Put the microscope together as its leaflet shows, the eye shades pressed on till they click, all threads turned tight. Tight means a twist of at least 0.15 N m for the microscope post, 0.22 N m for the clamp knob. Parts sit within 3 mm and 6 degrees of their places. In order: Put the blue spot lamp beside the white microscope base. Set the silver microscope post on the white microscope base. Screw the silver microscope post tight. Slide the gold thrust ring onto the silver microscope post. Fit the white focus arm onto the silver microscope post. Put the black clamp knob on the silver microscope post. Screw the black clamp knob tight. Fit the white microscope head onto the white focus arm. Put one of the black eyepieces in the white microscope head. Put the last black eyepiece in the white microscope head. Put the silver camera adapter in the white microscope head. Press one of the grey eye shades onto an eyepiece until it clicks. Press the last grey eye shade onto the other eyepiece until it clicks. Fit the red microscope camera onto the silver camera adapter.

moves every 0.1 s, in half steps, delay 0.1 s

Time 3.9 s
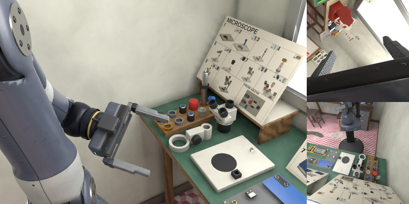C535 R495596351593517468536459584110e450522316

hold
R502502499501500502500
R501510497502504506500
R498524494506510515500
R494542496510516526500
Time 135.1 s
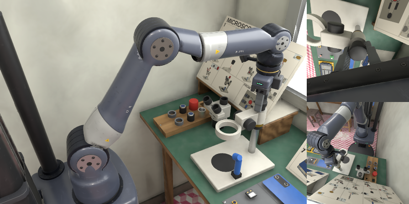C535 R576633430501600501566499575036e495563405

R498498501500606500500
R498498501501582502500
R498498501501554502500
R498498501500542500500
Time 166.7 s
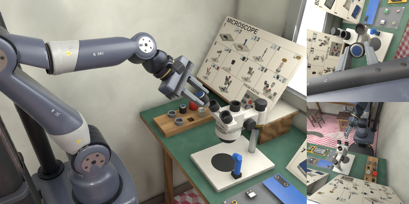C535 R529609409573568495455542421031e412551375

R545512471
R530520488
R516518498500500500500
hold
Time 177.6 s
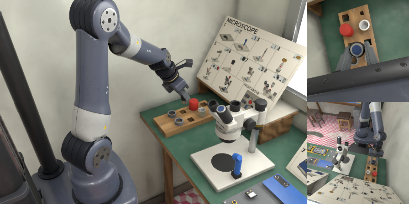C535 R521654481543586526547503412031e459549414

R506446446512532493500
R507450448512532493500
R507454448511532491500
R505454448511532491500
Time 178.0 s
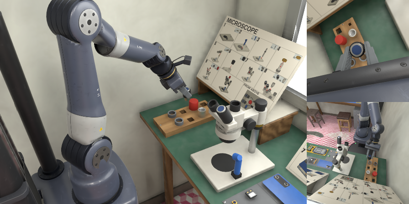C535 R522642469553582523525510404031e450545401

R505458448512532493500
R507458448512532493500
R507458448512532493500
R504458447512532493500
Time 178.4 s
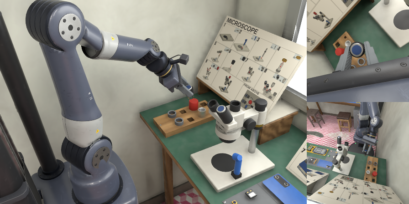C535 R523633458562576516502519402031e443544392

R504460447512532493500
R505460444512532493500
R507458441512532493500
R507456437511532491500
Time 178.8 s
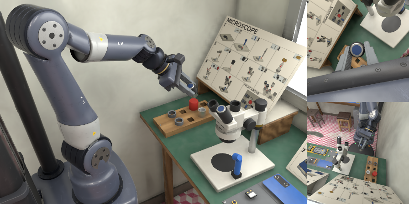C535 R524624445569572507480529406031e436545383

R507454432512532493500
R510454427512532493500
R514452421510530494500
R516460422509524494500
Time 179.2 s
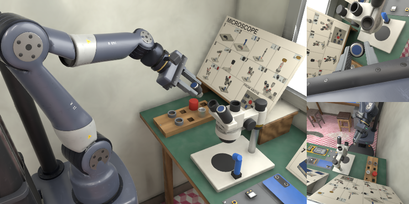C535 R526614430573568497460539417031e428547375

R520474432505514496500
R521490451501506497500
R520508475
R514516492
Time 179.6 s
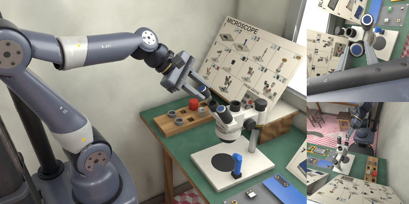C535 R530610417574566492454543422031e420548374

R508510499
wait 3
R500500500
hold
R501502502
hold
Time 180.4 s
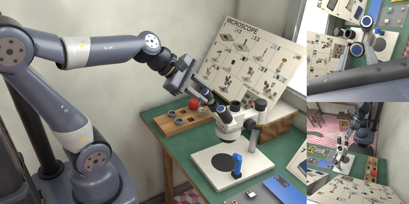C535 R532612417574566492454543422031e421548376

hold
hold
R502500499
R504504499
R506508500
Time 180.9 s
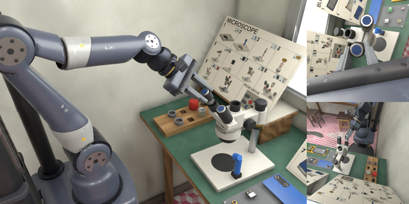C535 R532612417574566492454543422031e421548376

R505510502502500499500
R505508502
R504508500
R507510501
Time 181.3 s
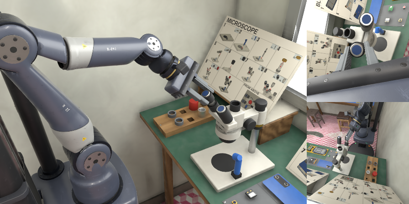C535 R533614418575566493454543423031e423547377

R507510501
R505510502
R505508502
R505508502
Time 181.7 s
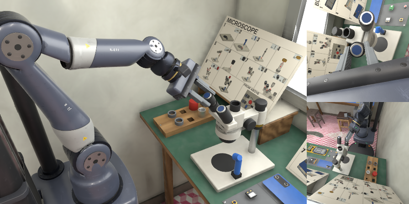C535 R534616418575566493454543423031e424547379

R504506500
R504506500
hold
R503504501
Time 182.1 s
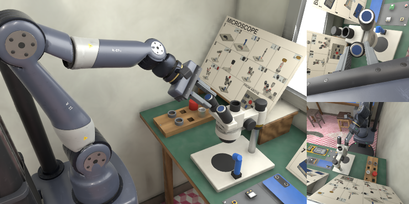C535 R535618419575566493454543422031e426546380

R503504501
R503506501
R504508500
R505510502
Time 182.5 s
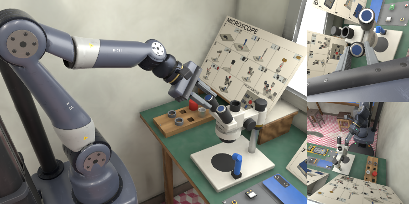C535 R535618419575566492454543422031e427546380

R502500499500500500500
hold
R502500499
hold
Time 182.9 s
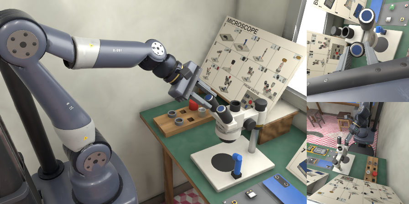C535 R535618419575566492454543422031e426546380

hold
R502500499500500500518
hold
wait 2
R496500501
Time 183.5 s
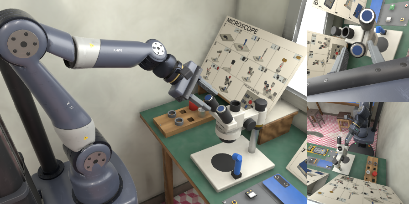C535 R535618419575566492454543422049e427546380

R483498507
R467502515500498500500
R459516532498492501500
R458532545494484502500
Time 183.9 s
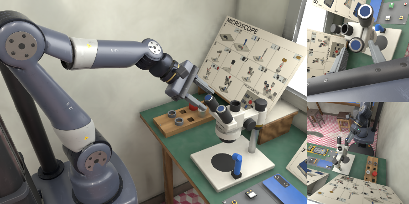C535 R532618421575566492454543422049e425547378

R464544555489476504500
R474548558488470507500
R482546557488466507500
R489542554487464505500
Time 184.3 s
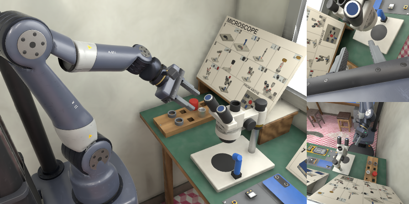C535 R524627432574568500467536413049e430546378

R494540550487466505500
R496540549488466507500
R500538548488466507500
R503534546487466505500
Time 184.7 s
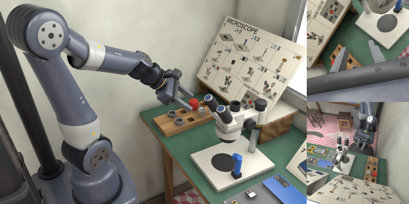C535 R522636444569571511490525404049e437545384

R505534545487466505500
R505536545488466507500
R507536545488466507500
R509536544487466505500
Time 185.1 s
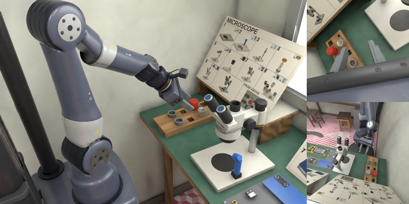C535 R523644454562576521514516402049e444544393

R512534545489466504500
R513536544487466505500
R517540547487466505500
R520542550487466505500
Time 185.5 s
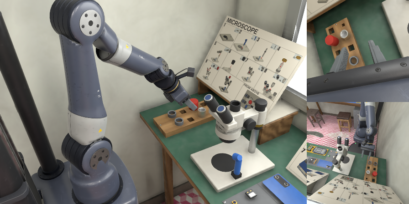C535 R525652464552581528538507408049e453546403

R525546552487466505500
R527548552489470504500
R527548545493478503500
R525544535496488501500
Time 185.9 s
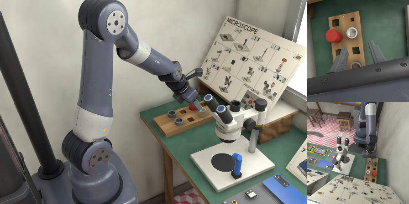C535 R531662476542585531559501419049e466551415

R520534522
R512522514500498500500
R506508504
R502500499
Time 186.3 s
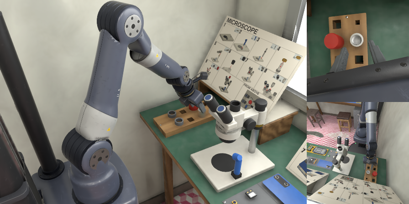C535 R535671482539586532563499423049e473556422

R499498498
hold
R500504500
R506516504
R510526509
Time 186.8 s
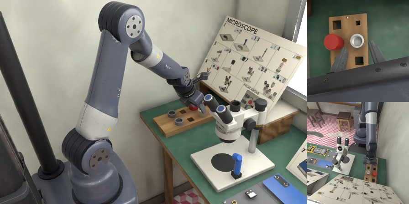C535 R535671482539586532564499423049e474557423

R513534510
R515532509
R512526508
R509516505
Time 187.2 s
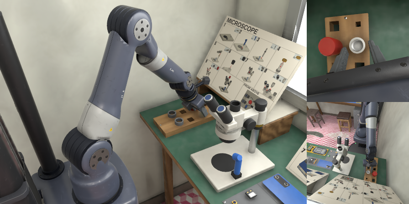C535 R538678484539586532564499423049e479561427

R503506503
hold
hold
hold
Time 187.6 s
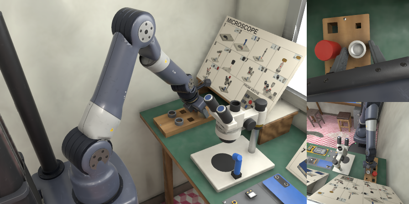C535 R539680485539586532564499423049e480563429

hold
hold
R499498496
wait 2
R499498498501500502460
R499498498501500502460
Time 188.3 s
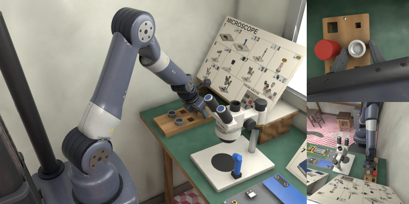C535 R539680485539586532564500423049e480562429

R499498498500500500460
R499498498500500500462
hold
hold
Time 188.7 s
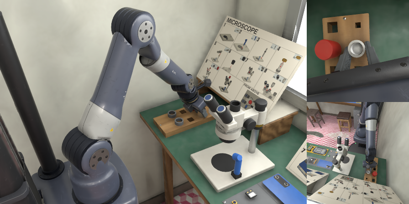C535 R539680485538587532564500423033e480562429

hold
R499488498
R499476498
R501462497
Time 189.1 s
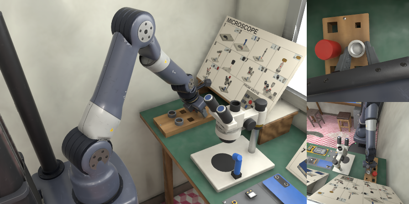C535 R539680485538587532564500423033e480562428

R500454494
R502440484
R505430470499502498500
R508422456499506498500
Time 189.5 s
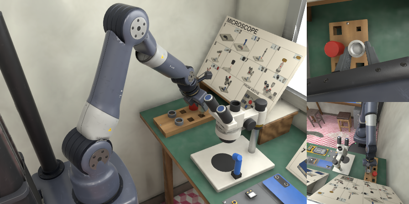C535 R539669484539587532564500423033e475557423

R511418446500510500500
R512418439500512500500
R514422434500514500500
R515422431500516500500
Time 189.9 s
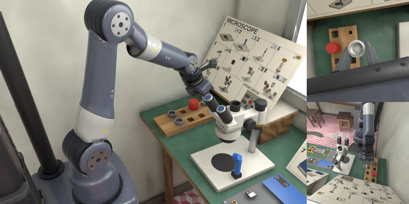C535 R542652473541586529559500419033e466550411

R515424429500516500500
R517428429500516500500
R518428426500518500500
R516430427500518500500
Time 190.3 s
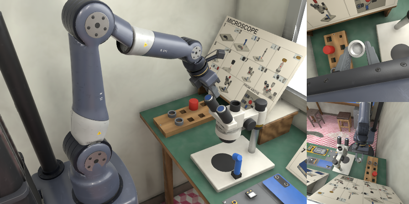C535 R545635457544586525549500413033e457546400

R517430424500516500500
R516432422498514501500
R517434420498514501500
R518440422499514498500
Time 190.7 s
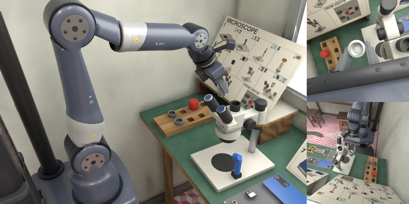C535 R548620441546587520538501408033e448545393

R518446422499512498500
R515462429500508500500
R514482438
R511502457
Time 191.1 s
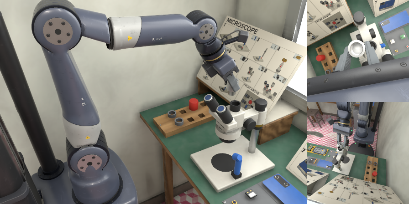C535 R552609424548586516531501405033e444544391

R504516477
R501516491
hold
R500502500
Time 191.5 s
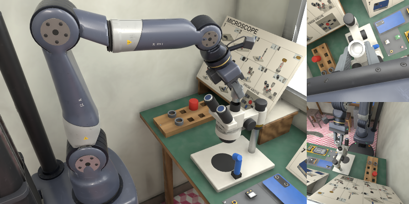C535 R553611418548586516530501405033e444544391

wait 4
R500500500
hold
hold
hold
R498504501
R498508501498502501500
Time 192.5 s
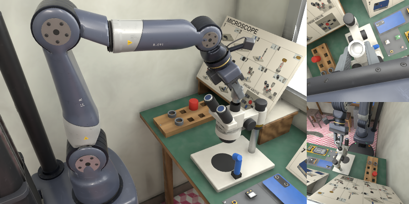C535 R553611418548586516530501405033e444544391

R498510501
R500510500
R500510500
R499510498
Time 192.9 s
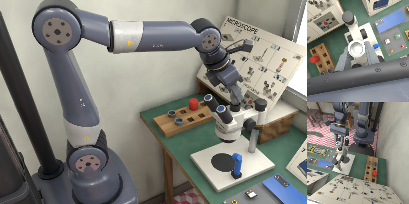C535 R553613419548587514529500404033e445544391

R499510498
R499510498
R500512500
R500510500
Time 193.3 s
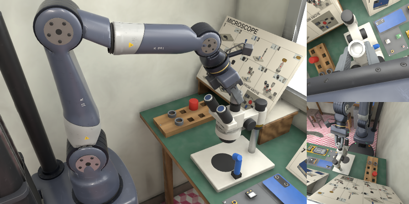C535 R553616419548587515529500404033e445544391

R499508498
R499506498
R500506500
R500508500
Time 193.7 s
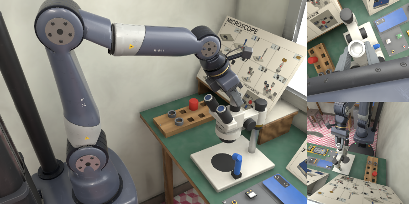C535 R553618419548587515529500404033e446544391

R499510498
R499512498
R500500500500500500500
hold
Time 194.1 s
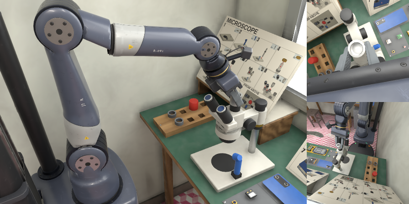C535 R553618419548586515529500404033e446544391

hold
hold
hold
R500500500500500500518
hold
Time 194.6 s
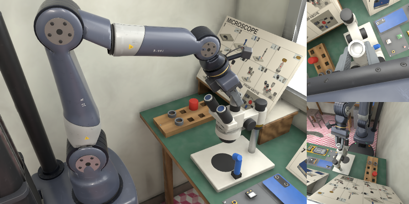C535 R553618419548586515529500404033e445544391

hold
hold
R497492497
R490480497
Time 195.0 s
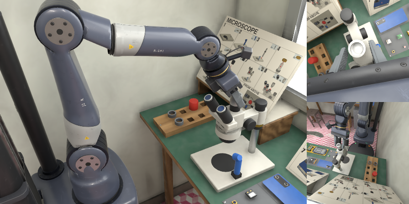C535 R553618419548586515529500404051e446544391

R480466504
R468456517
R459462538498496501500
R457488565499492503500
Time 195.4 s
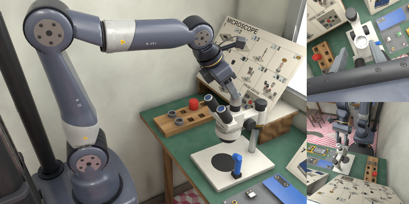C535 R548610422548586515530500404051e440544390

R456516583500492504500
R456540583500490504500
R456556578499488503500
R456566572499488503500
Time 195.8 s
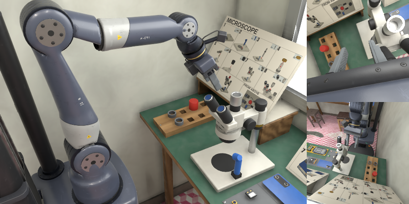C535 R538615439545588517536500407051e439544389

R455572565500486504500
R455574559500486504500
R453578555500486504500
R450580552500486504500
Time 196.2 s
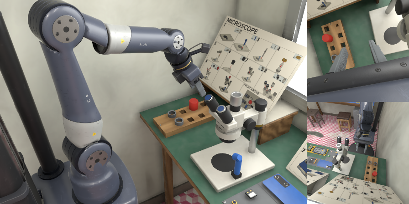C535 R528631453541589520545499411051e443544391

R450582548500486504500
R451586544500488504500
R454586540500490504500
R458584534499490503500
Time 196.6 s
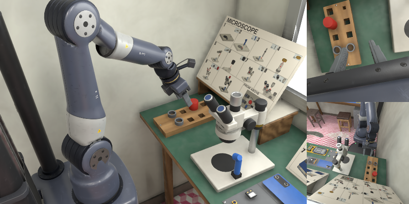C535 R517650464537590522553500415051e450545399

R464580529499492503500
R475570523
R485556517
R496540510
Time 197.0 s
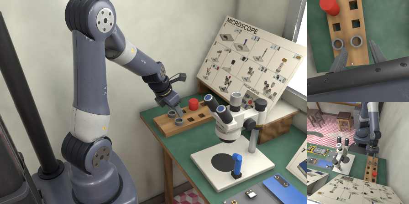C535 R511667470534591523556499417051e457548411

R500524506
hold
hold
R501498497
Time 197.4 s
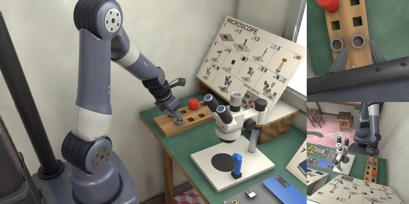C535 R511671472534591523556500417051e461550416

hold
hold
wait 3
R505512502
R510528504
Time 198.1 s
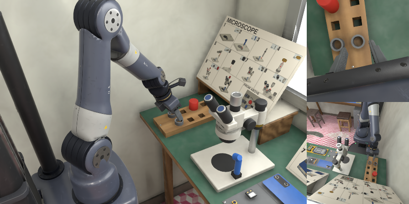C535 R511671472534591523556500417051e461550416

R516536507
R516536509502498499500
R511530506
R506520504
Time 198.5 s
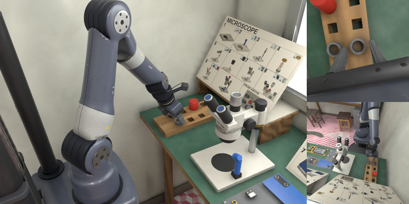C535 R514678473534591524557500418051e466554422

R503510501
hold
hold
hold
